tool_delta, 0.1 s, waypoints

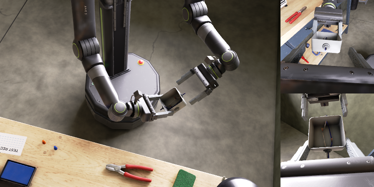R 179 1096 579, 94 22 27, 32 -26 -91, 84. L 256 1052 621, -76 50 -41, -32 26 91, 110. Camera 1117, 6 87 50, 100 -7 0

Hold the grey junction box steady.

R499501500500500500490 L501500509500500500500
